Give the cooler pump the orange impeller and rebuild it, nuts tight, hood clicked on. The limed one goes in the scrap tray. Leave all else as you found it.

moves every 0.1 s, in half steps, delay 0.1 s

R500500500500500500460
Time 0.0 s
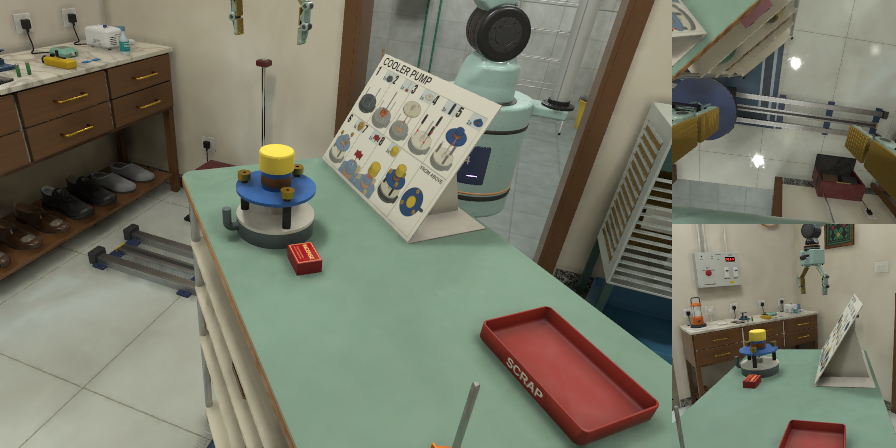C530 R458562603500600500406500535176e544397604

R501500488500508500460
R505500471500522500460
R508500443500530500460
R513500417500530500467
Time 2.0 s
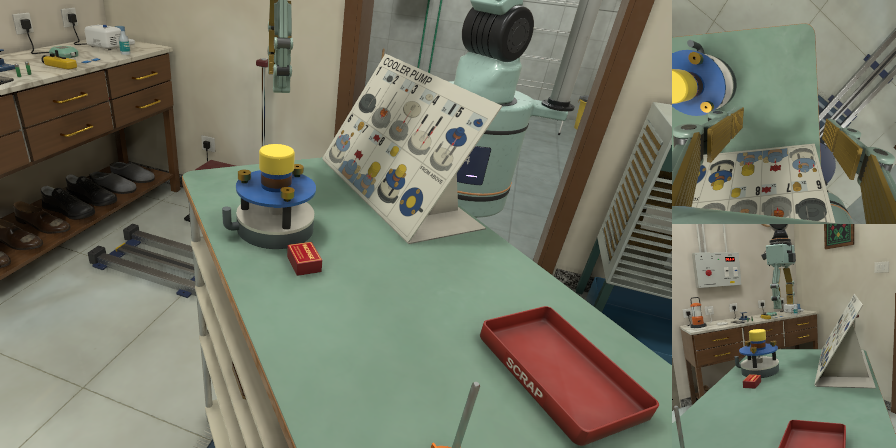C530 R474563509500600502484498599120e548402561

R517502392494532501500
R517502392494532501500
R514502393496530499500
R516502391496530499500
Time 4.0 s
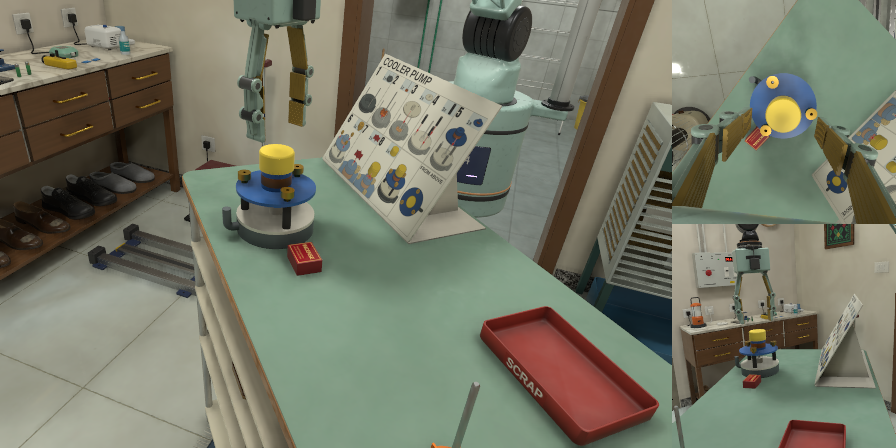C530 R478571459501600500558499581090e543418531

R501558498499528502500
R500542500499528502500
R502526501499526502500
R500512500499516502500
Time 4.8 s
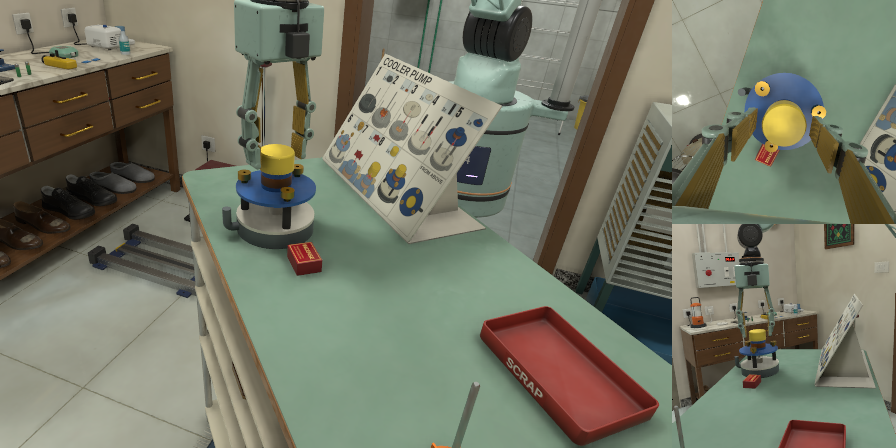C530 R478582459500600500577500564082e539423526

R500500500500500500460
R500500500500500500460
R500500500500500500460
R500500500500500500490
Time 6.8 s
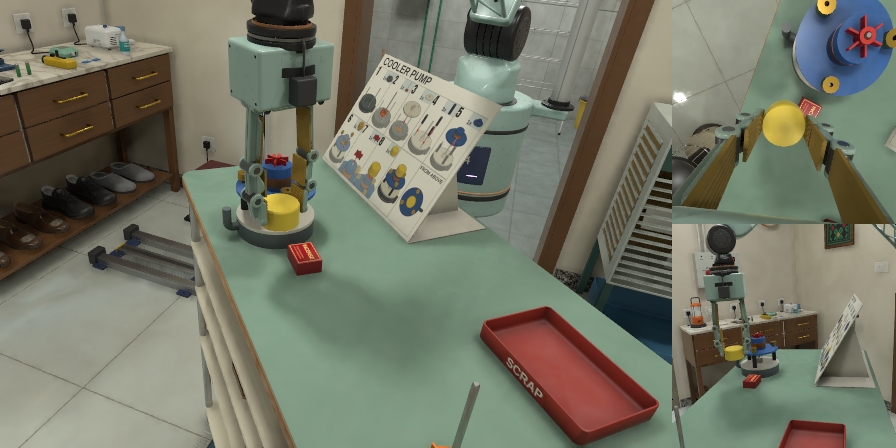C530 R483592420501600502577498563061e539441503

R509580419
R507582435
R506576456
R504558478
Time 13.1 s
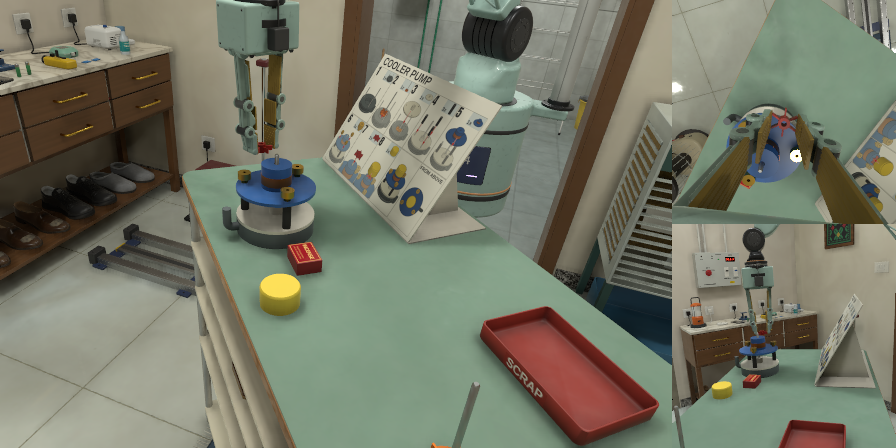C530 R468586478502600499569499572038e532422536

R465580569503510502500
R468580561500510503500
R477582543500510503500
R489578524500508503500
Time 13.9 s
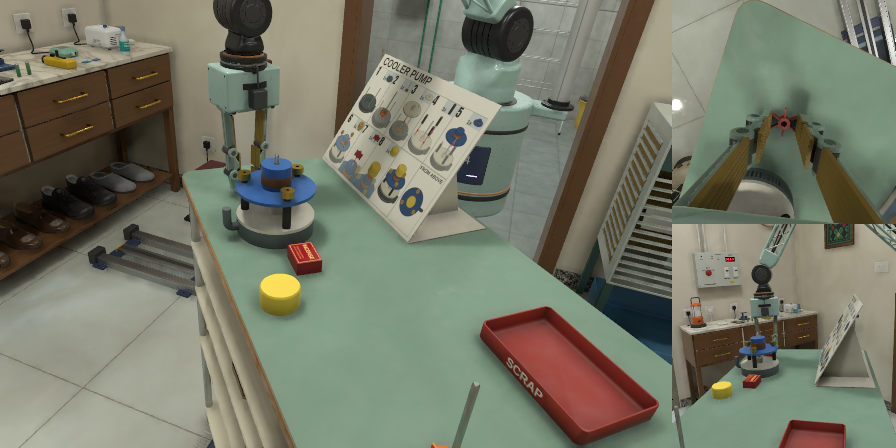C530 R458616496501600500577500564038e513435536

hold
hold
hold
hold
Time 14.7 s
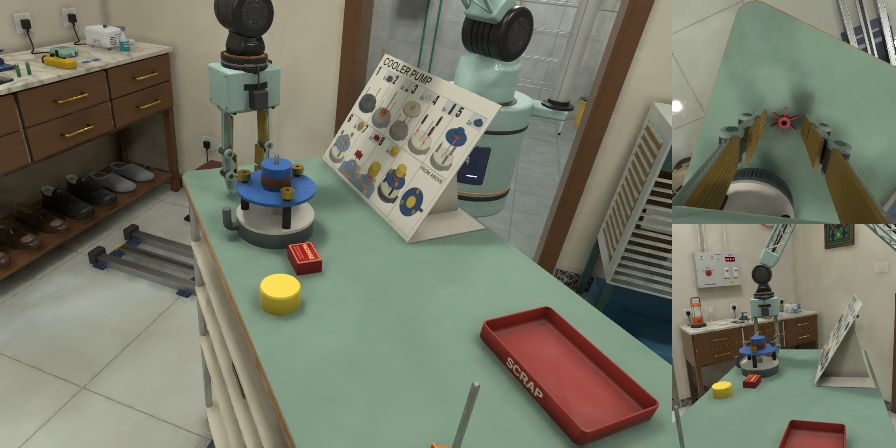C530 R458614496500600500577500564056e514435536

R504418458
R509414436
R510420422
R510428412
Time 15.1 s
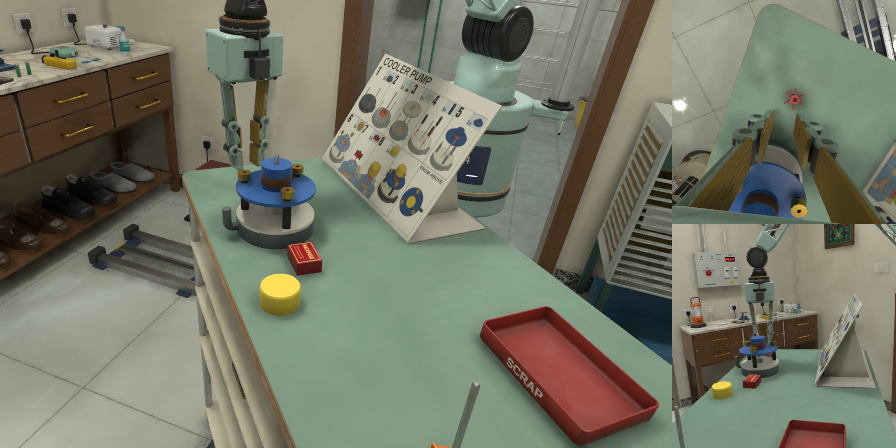C530 R460595484500600500577500564033e525426536

R511432407
R511438410498500499500
R511450417
R507472438
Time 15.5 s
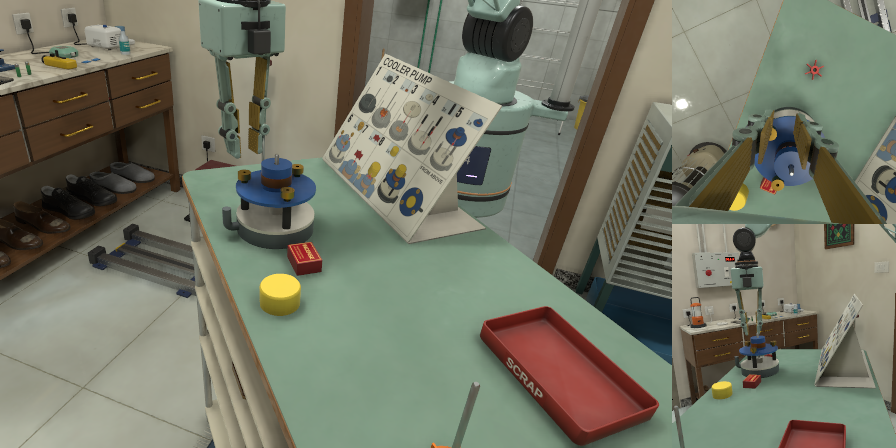C530 R463581465500600501577500564033e531426529

R505496461
R501506483
R499502494
hold
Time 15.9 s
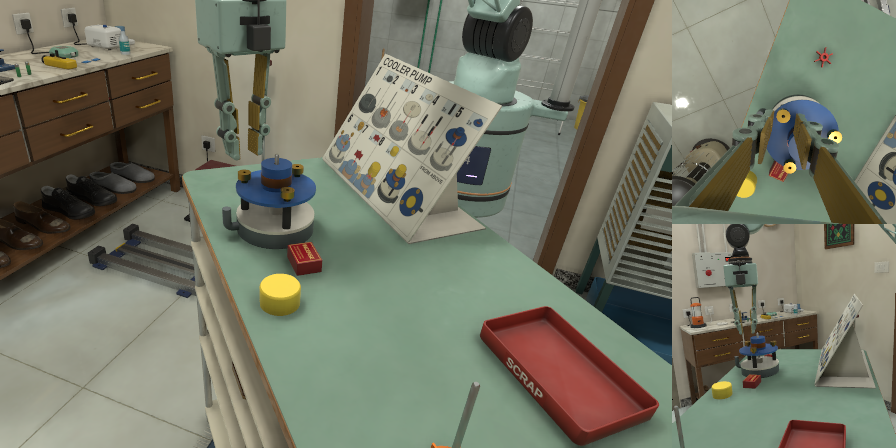C530 R463581460500600501577500564033e531427527

hold
R501510498
R501522498
R500538500
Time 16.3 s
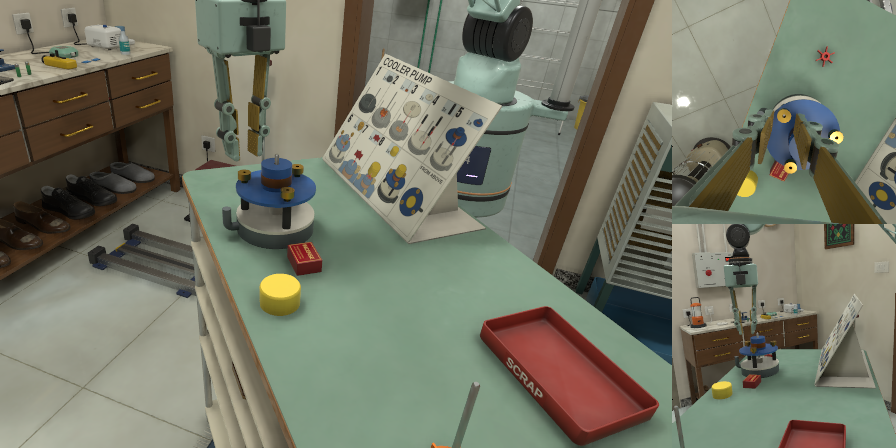C530 R463583460500600500577500564033e531428526

R500544500
R500538500
R500524500
R500508500
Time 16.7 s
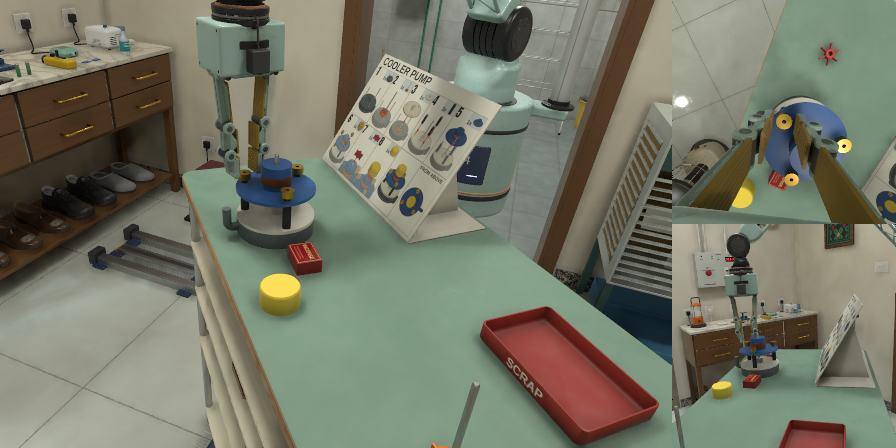C530 R463590460501600500577499564033e528431524

R500502500
hold
R500500500500500500467
hold
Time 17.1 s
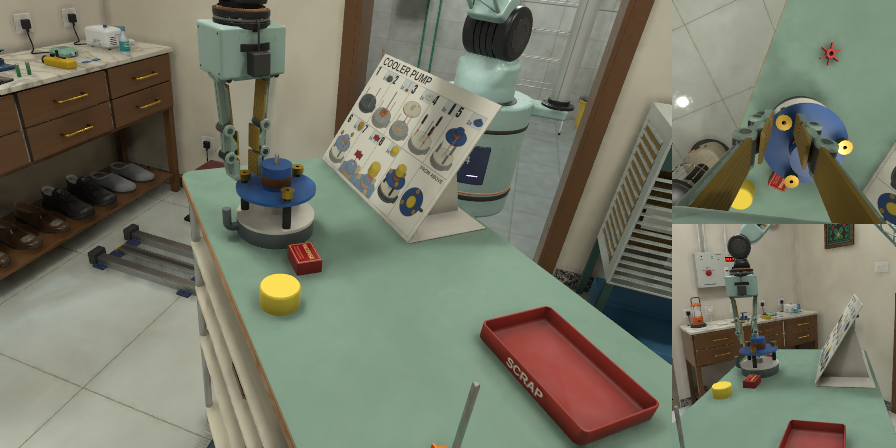C530 R463591460500600500577500564033e528431524

hold
hold
hold
hold
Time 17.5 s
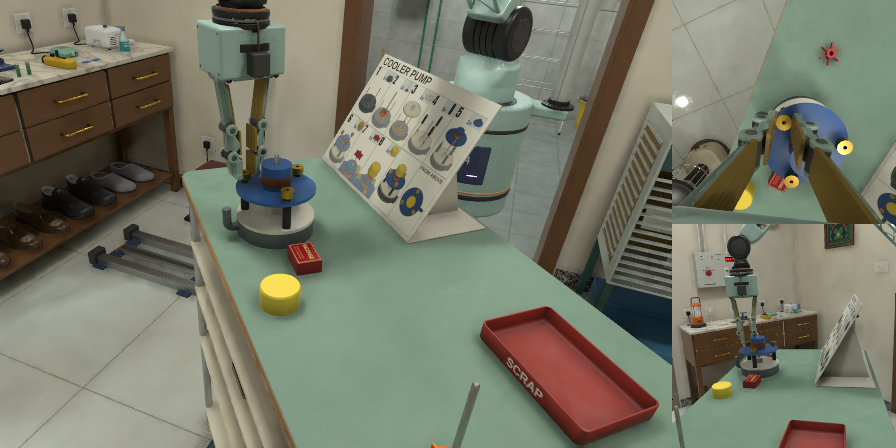C530 R463591460500600500577500564022e528432524

R500500500500466500500
R500500500500434500500
R500500500500420500500
R500500500500420500500
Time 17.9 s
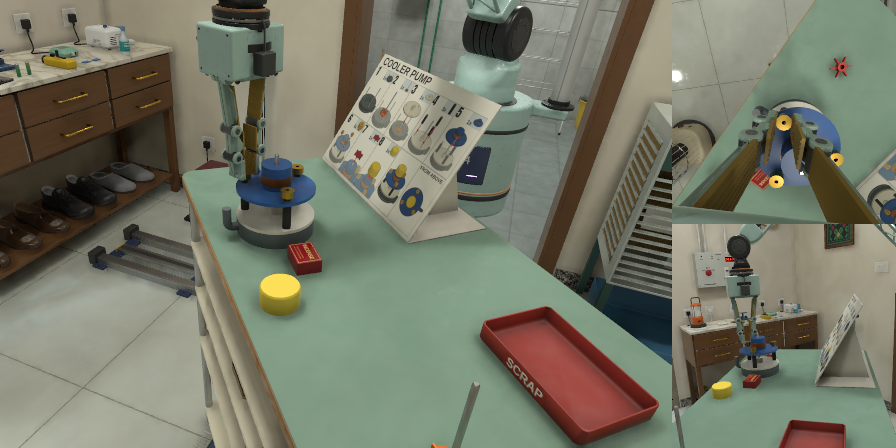C530 R463591460500600500546500589022e528432524

R500500500500420500500
R500500500500420500500
R500500500500420500500
R500500500500428500510
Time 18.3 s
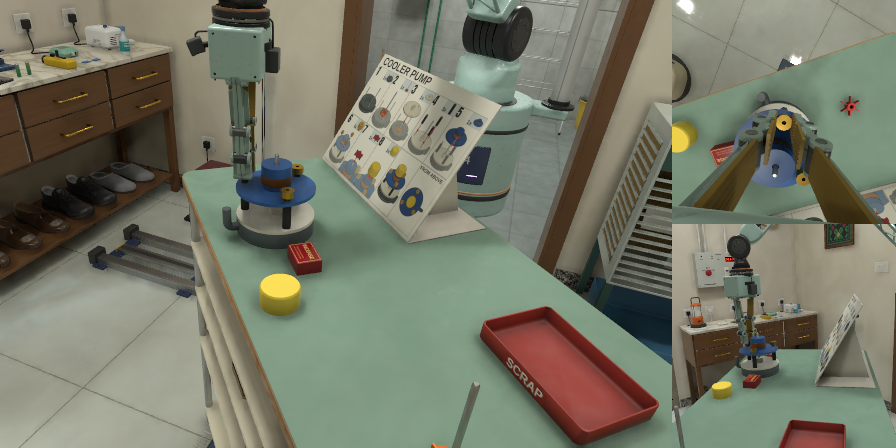C530 R463591460500600500487500599022e528432524

R500500500500460500504
R500500500500498500500
R500500500500540500500
R500500500500570500500
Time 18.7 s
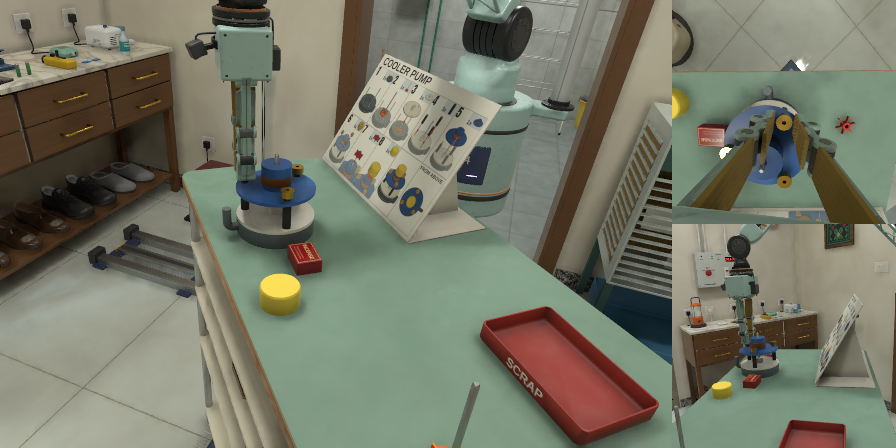C530 R463591460500600500476500597026e528432524

R500500497500560500500
R499500494500528500500
R485500496
R463500499
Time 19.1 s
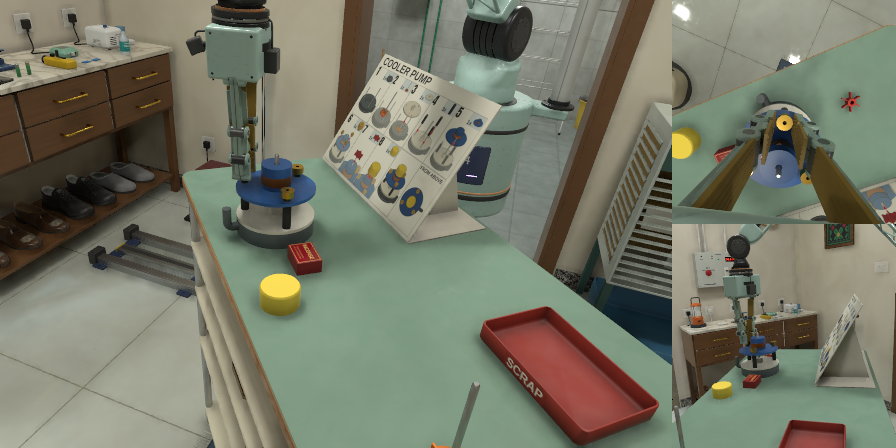C530 R463591460500600500510499600027e528432524

R461500505
R480500510497500500500
R522500507
R563500500
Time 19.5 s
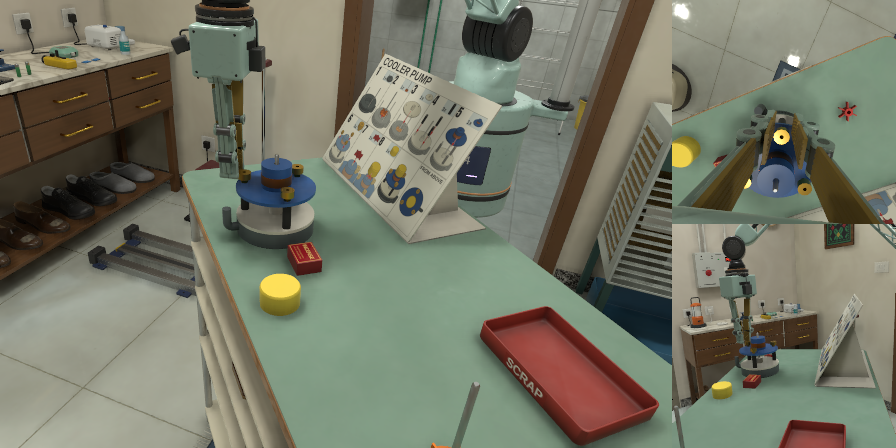C530 R458591461501600500510500600026e524434524

R569500492
R537500488
R482500491
R436502501
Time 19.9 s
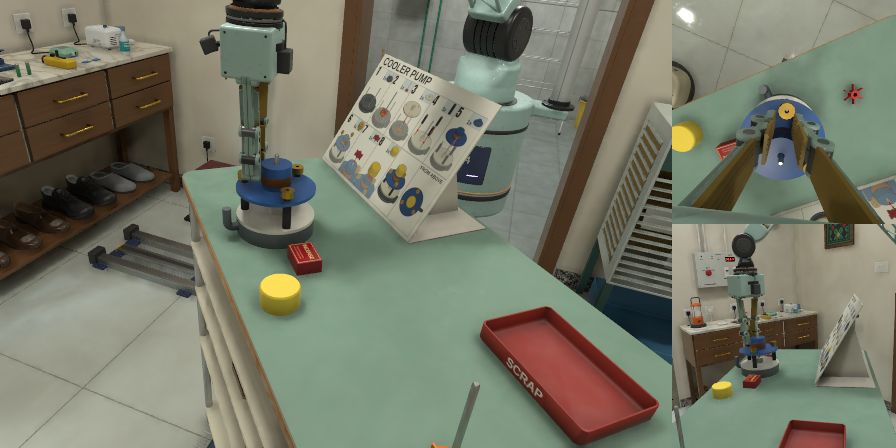C530 R466591459500600500510500600027e530430524

R431500508
R463502512
R518502509
R564500499
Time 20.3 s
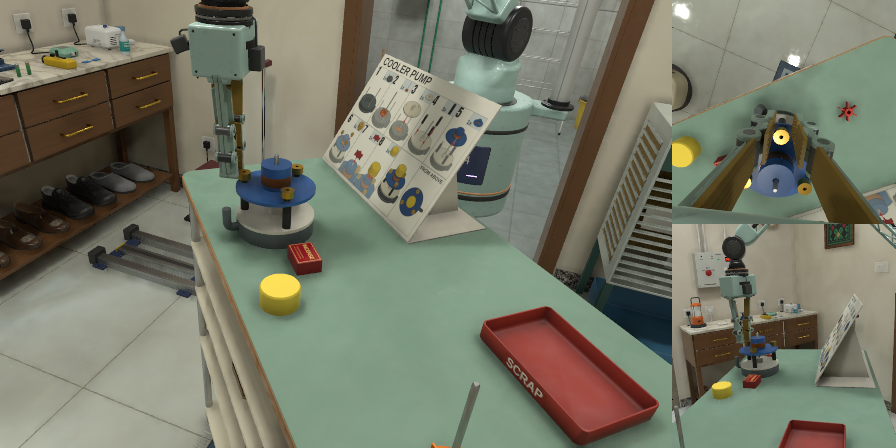C530 R458591461501600500510500600026e524434524

R569500492
R539500489
R480500493
R436500501
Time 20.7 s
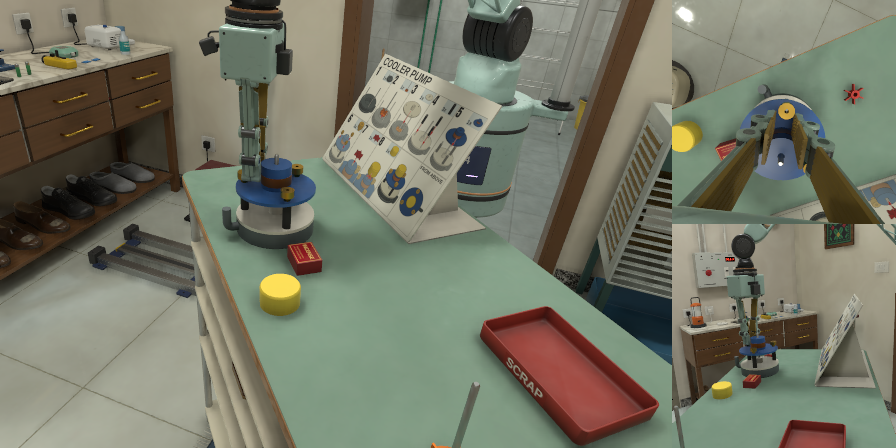C530 R468591459500600500510500600026e531430524

R431500508
R464502510
R520500507
R563500500
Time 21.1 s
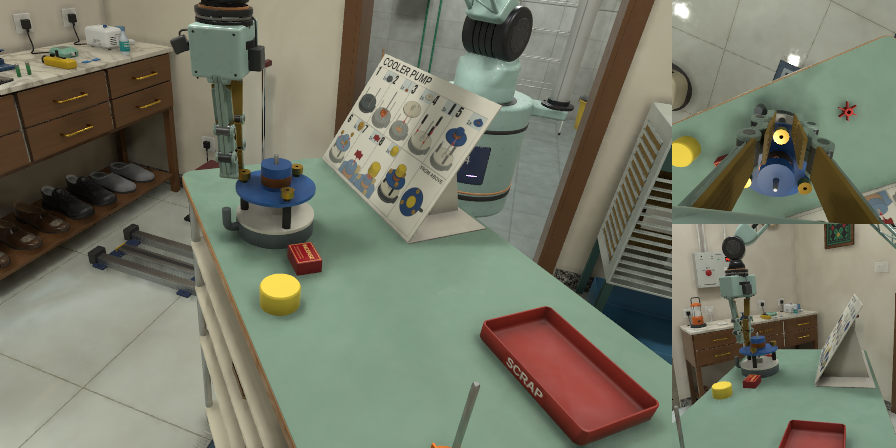C530 R458591461502600500510500600026e524434524

R566500493
R537500488
R483500492
R436500501
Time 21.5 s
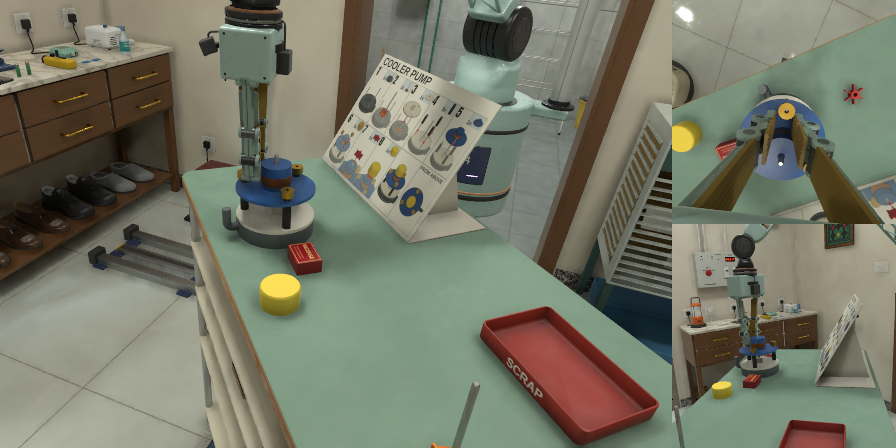C530 R467591459500600500510500600026e531430524

R431500508
R463502512
R520502507
R563498500
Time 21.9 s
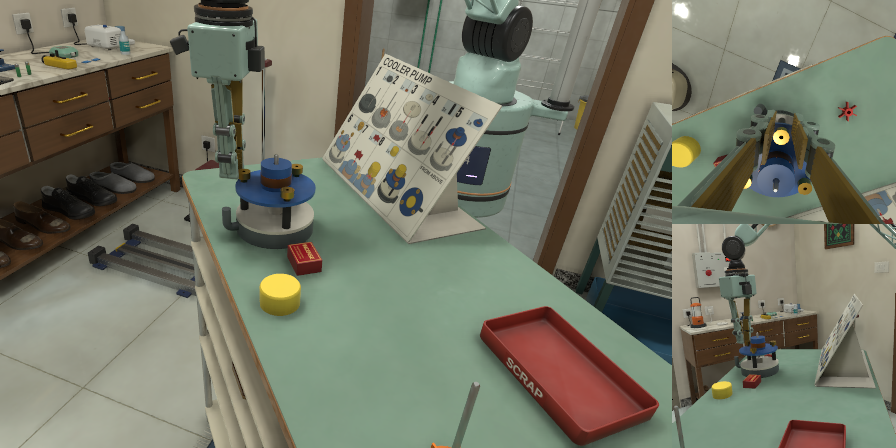C530 R458591461502600500510500600026e524434524

R569498492
R537498488
R483502492
R436502501
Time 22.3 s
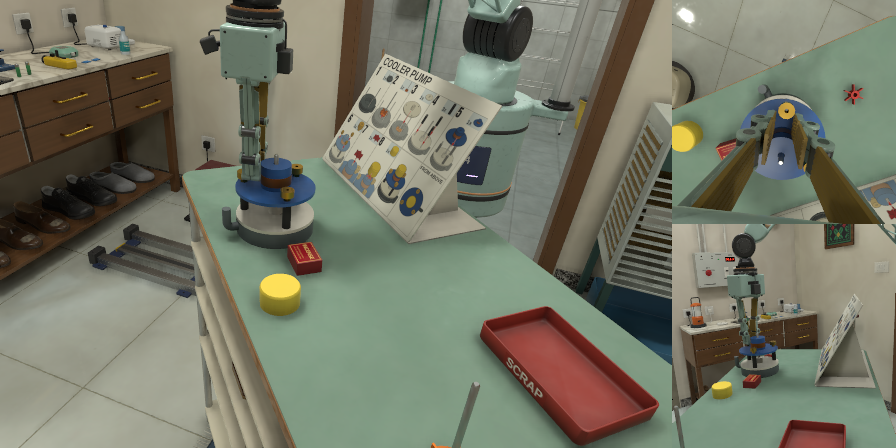C530 R467591459499600499510501600027e531429524

R431502508
R463502512
R520500507
R564498499
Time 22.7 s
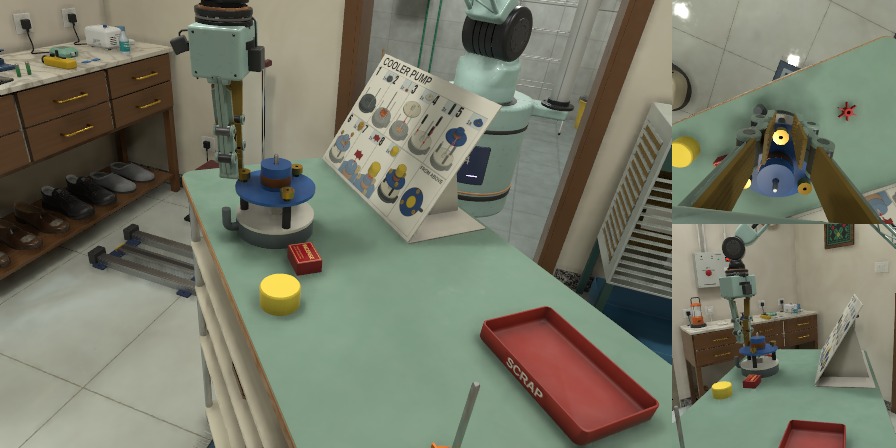C530 R458591461502600500510500600026e524434524

R569498492
R536498490
R480500493
R436502501
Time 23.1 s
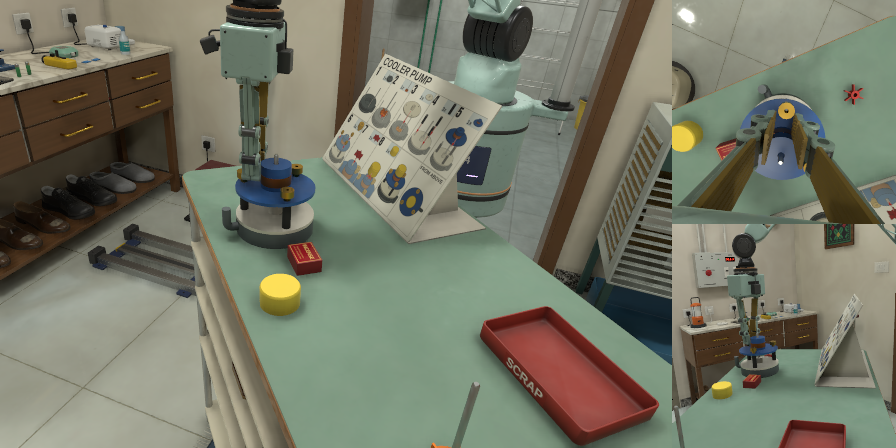C530 R466591459499600500510501600026e530430524

R434502507
R464502510
R508500509
R536498502
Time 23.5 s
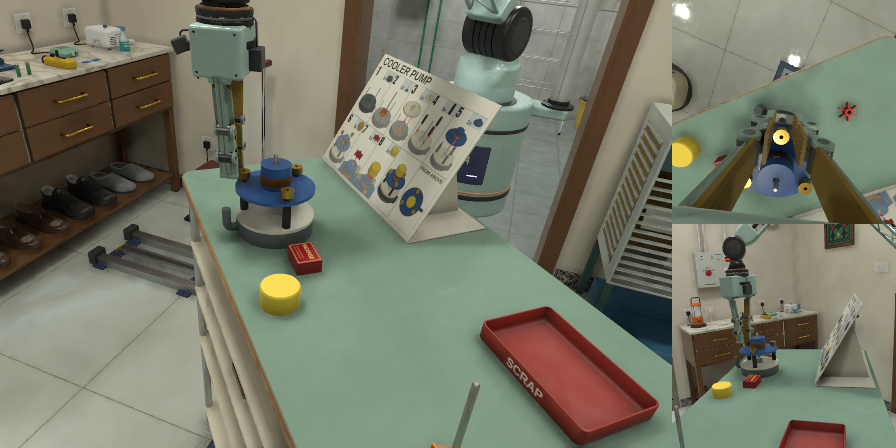C530 R458591461501600499510501600027e525433525

R540500498
R522500497
R505500496
hold
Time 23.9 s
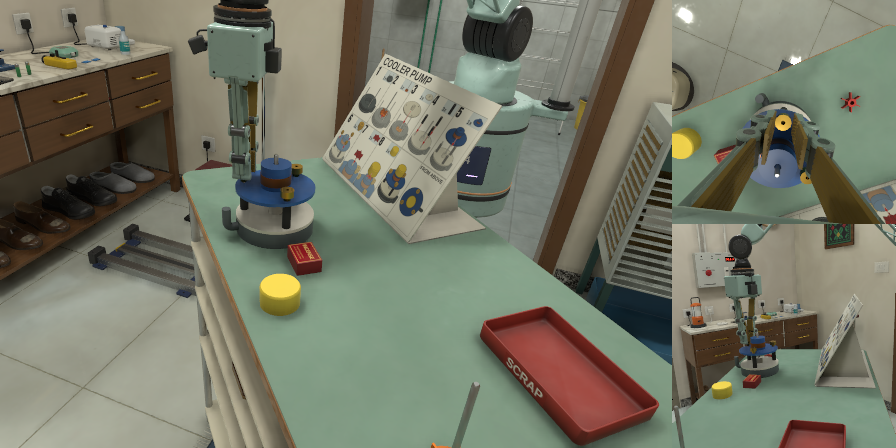C530 R463591460500600499510501600026e528431524

hold
hold
R498500496500498500500
R493500492
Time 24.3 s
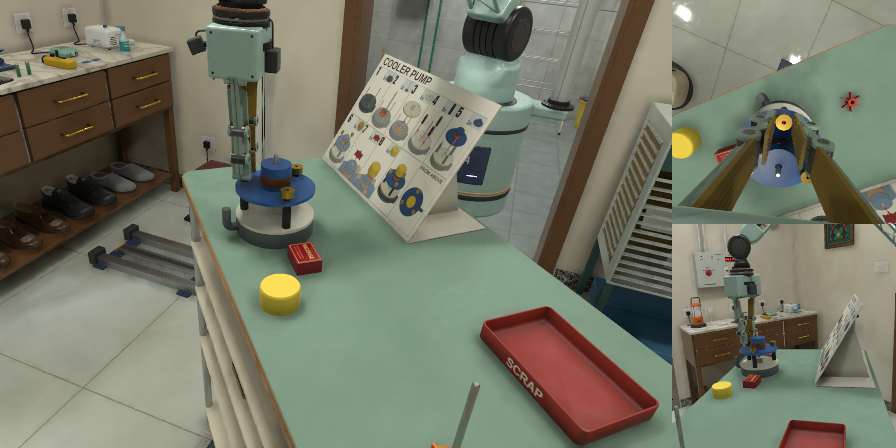C530 R463591460500600500509500600026e528431524

R475500496
R459500501
R465502506
R493502510
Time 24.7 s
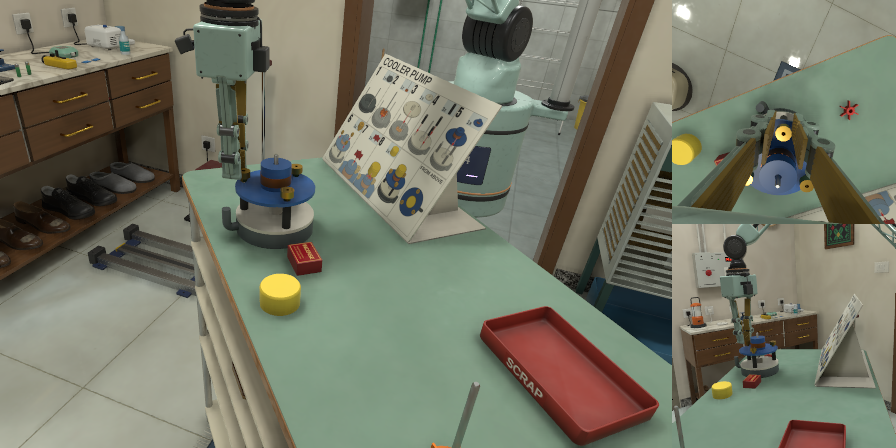C530 R458591460501600500509500600026e526433524

R541498506
R571498496
R559498489
R517500488503498500500
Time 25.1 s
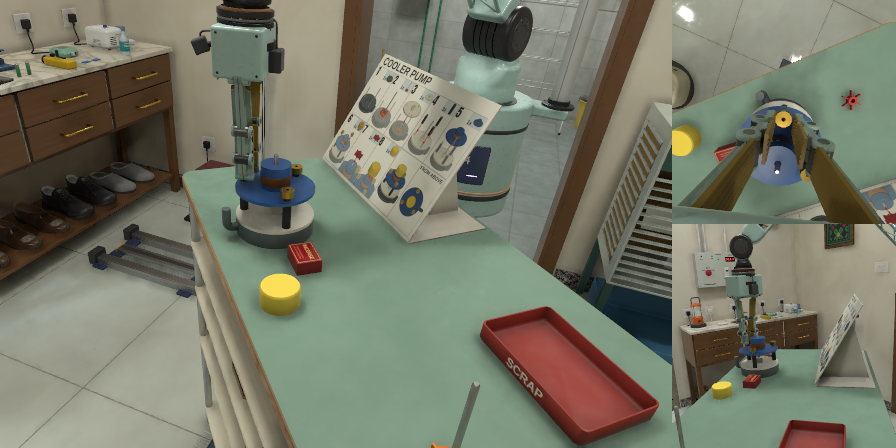C530 R467591459499600498509502600026e531429524

R461502495
R428502502
R438502508
R481502511
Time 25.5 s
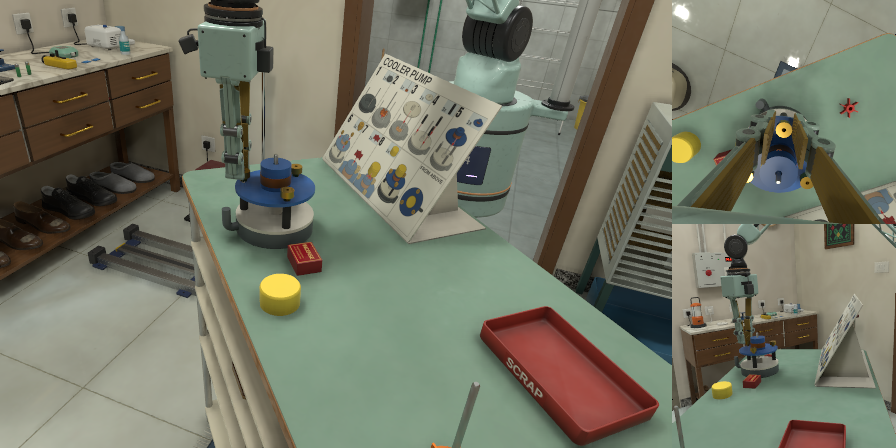C530 R458591460500600501508499600026e527433523

R539500505
R571498496
R559500492
R516500489
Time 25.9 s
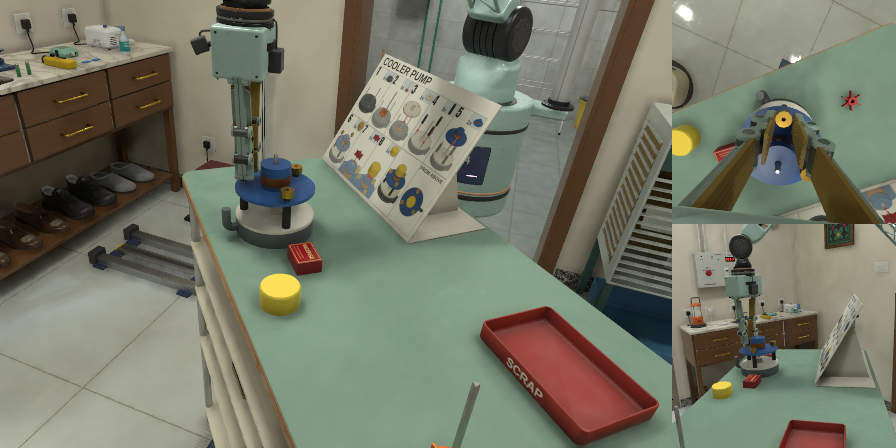C530 R467591460499600500508500600026e531430524

R459502494
R429500504
R443502509
R481502511
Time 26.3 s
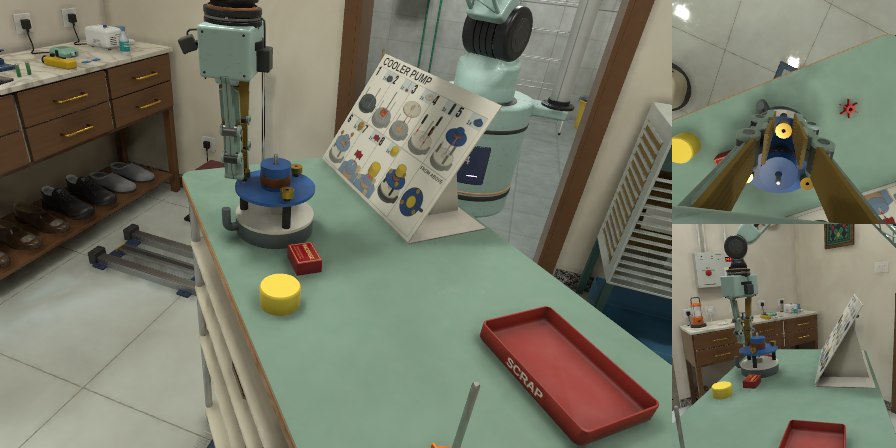C530 R458591460500600501508499600026e527433524

R522500507
R540498500
R532500494
R514500495
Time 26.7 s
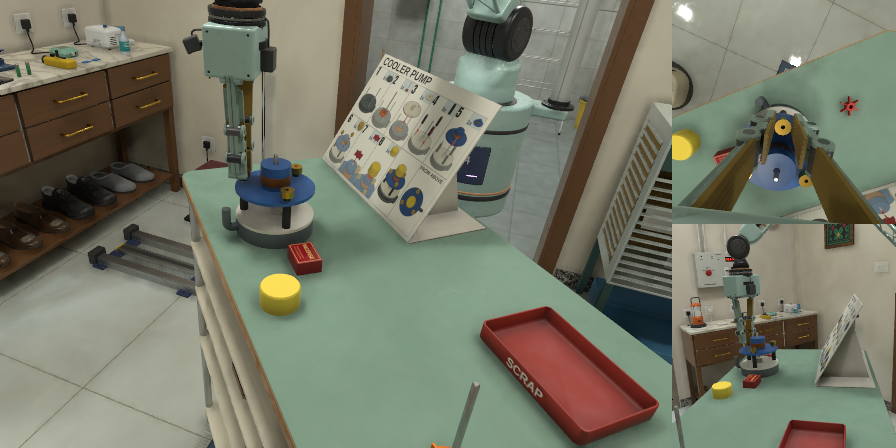C530 R463591460500600500508501600026e527432524

R501502496
hold
hold
R500500500500500500474
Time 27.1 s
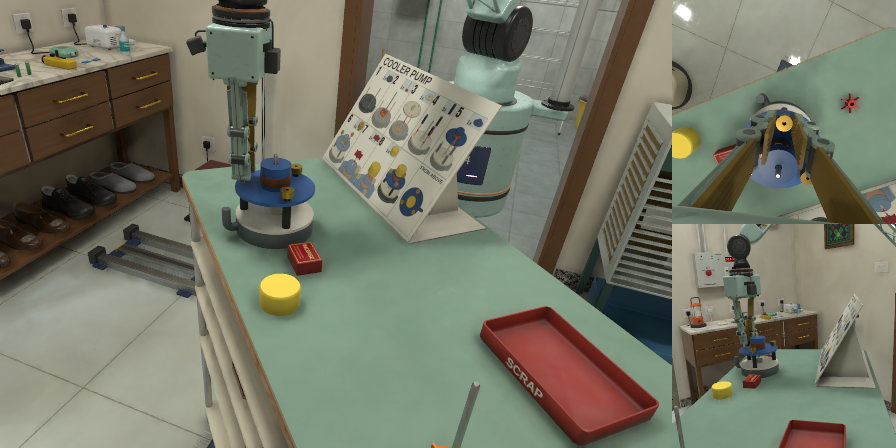C530 R463591460500600500508500600026e528432524

hold
hold
hold
R500498500500494500500
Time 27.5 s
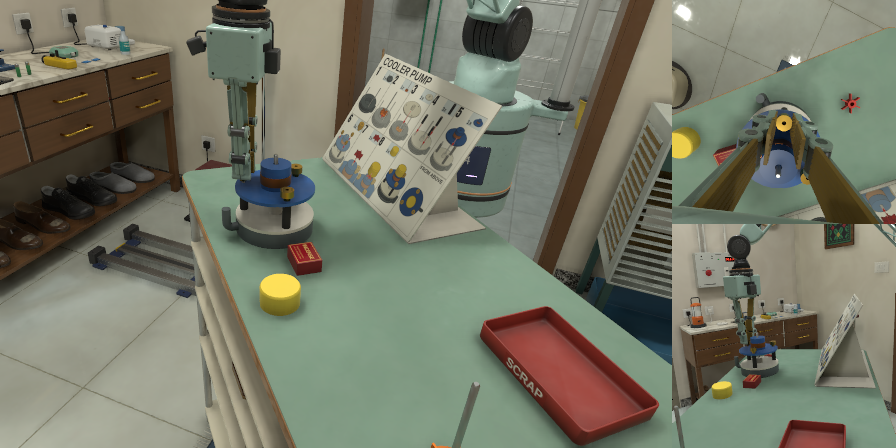C530 R463591460500600500508500600022e528432524

R500498500500466500500
R500498500500434500500
R500498500500420500500
R500496500500418500500
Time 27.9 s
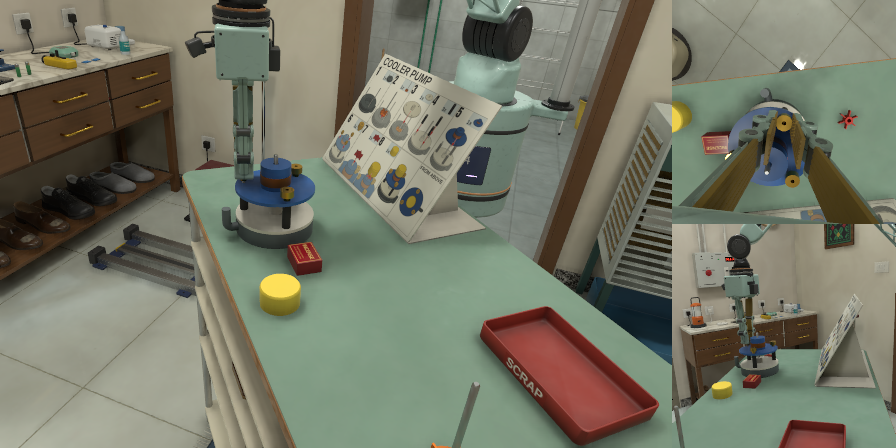C530 R463591460500600500468500595022e528431524

R500496500500428500500
R500498500500458500500
hold
hold
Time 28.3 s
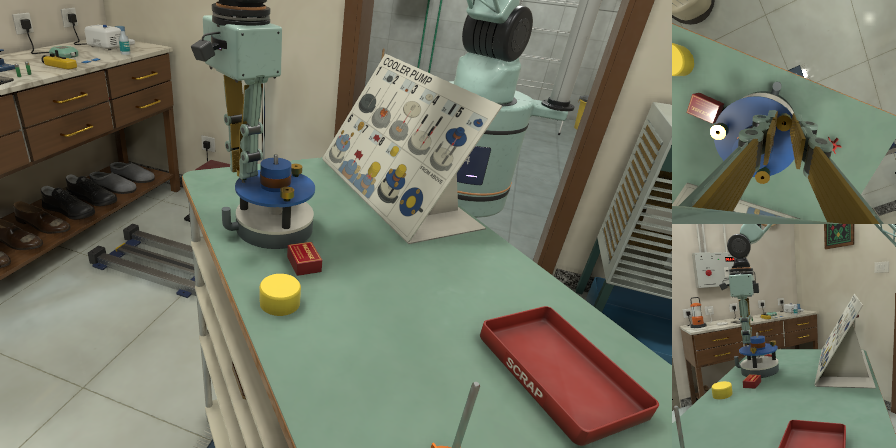C530 R463590460500600500438500578022e528431524

R500482500
R500464500
R499442502500504500500
R496438505501510498500
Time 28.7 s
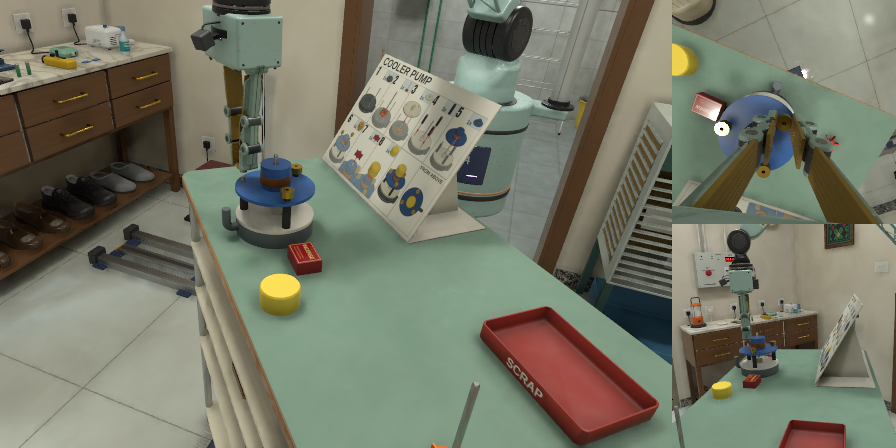C530 R463585460499600500438500579022e530429525

R488462519501516498500
R478496536501520498500
R468536551500520497500
R463558562500520500500
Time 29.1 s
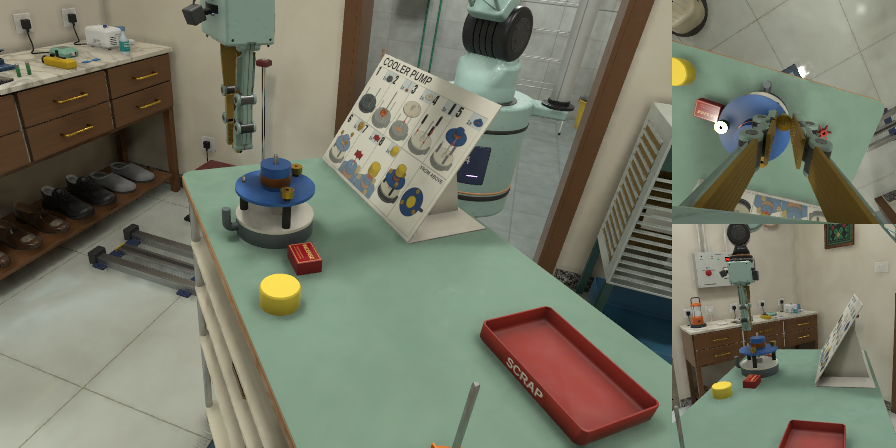C530 R459581467501600500450500587022e529427531

R459568567499522502500
R458566568500522503500
R459568570502522501500
R459568567502522501500
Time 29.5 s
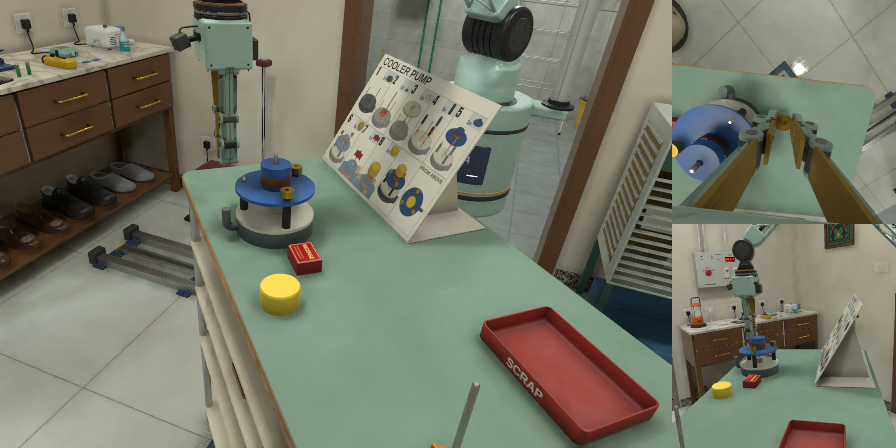C530 R451594479501600499463501593022e521430534

R460566568500522503500
R463564562500520503500
R473556542500518503500
R485550526503516502500
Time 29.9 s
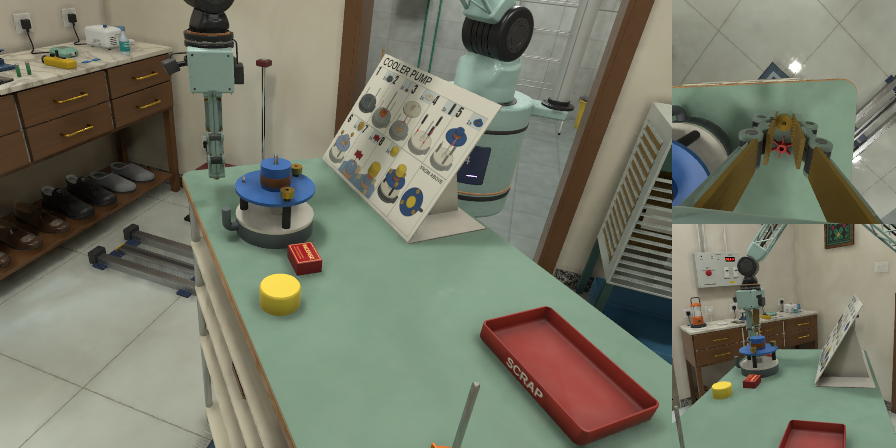C530 R442608493501600499478501597022e510437538

R494536511
R499524502
R501512498
R501506498500500500515
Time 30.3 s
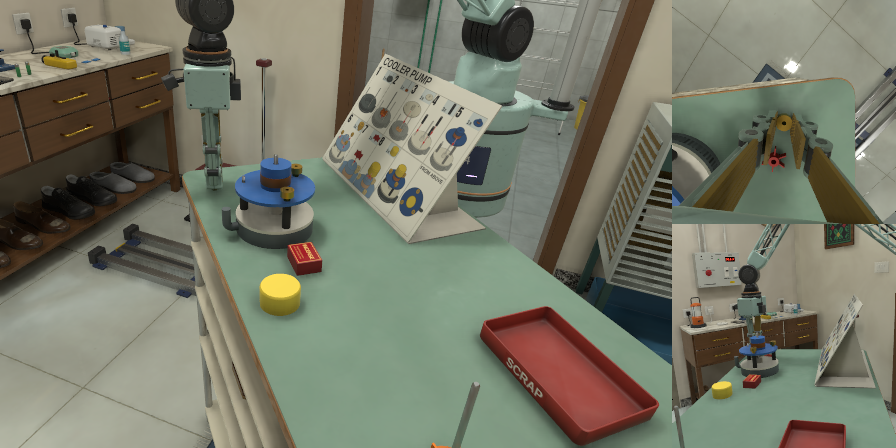C530 R441615495500600500483500599022e506442537

hold
hold
hold
hold
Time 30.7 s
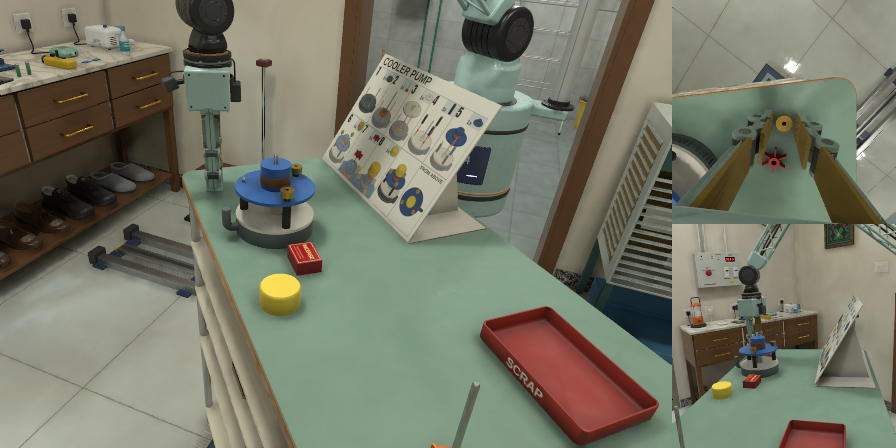C530 R441616495500600500483500599037e506442537

hold
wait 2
R500484500
R503464500500500500496
R511434496
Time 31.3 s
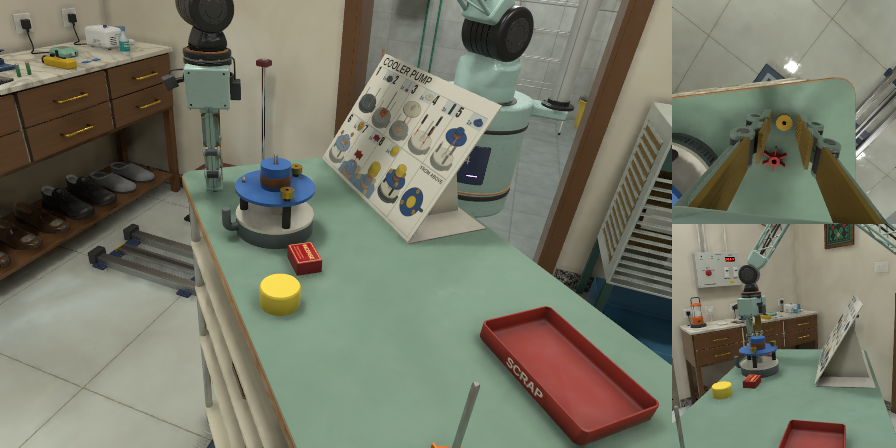C530 R441614495500600500483500599037e506441537

R523418487
R544416476500500500500
R561426466
R573440460
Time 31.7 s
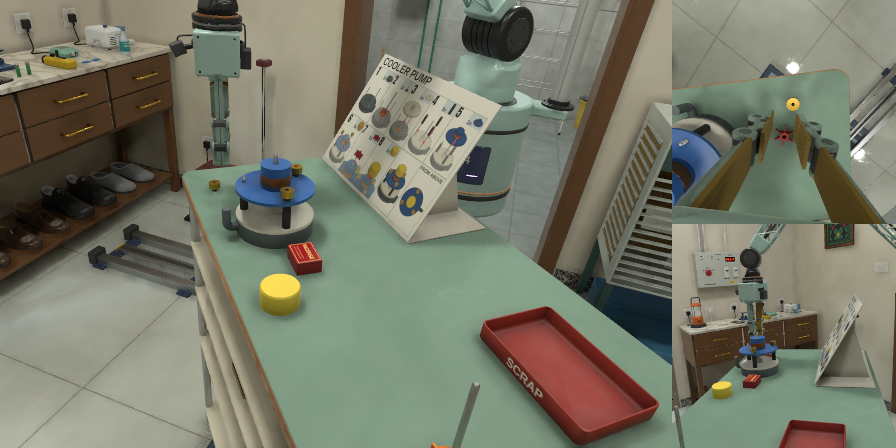C530 R450595490499600499483501599033e519428540

R581448457
R583454455
R583456455
R583456455
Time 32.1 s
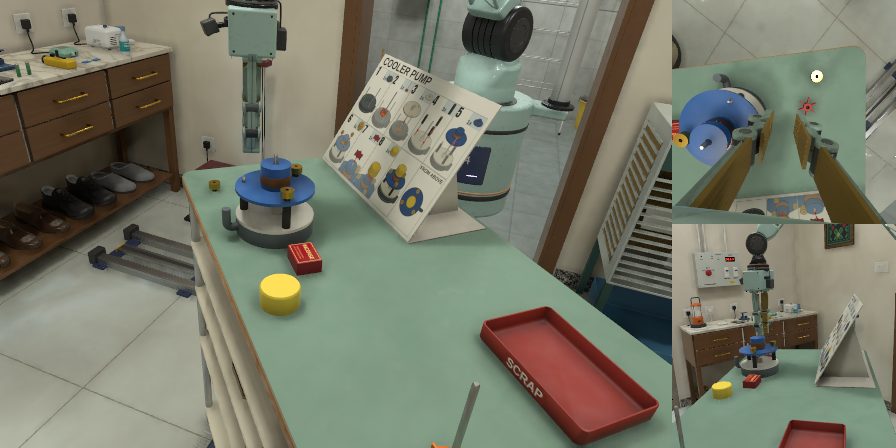C530 R467585481498600500483500599033e533419538

R583458455501498496500
R578470457
R568488464
R543510477
